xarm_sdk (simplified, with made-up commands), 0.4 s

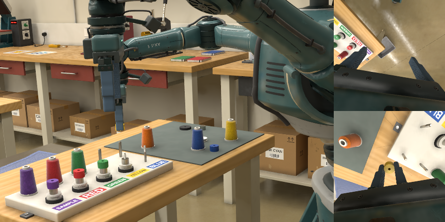R 488 -381 101, 0 0 -100, -6 100 0, 25. L 448 130 280, 0 0 -100, 0 100 0, 110. Base. Camera 339 1143 479, 1 -98 -22, -100 0 -5
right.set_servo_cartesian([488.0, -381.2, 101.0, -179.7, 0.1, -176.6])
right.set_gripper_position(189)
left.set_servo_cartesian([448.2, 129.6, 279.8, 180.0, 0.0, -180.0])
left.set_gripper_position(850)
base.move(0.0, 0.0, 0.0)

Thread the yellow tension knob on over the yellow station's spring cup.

right.set_servo_cartesian([473.8, -280.3, 101.5, -180.1, 0.0, -160.1])
right.set_gripper_position(0)
left.set_servo_cartesian([448.0, 129.6, 279.8, 180.0, 0.0, -180.0])
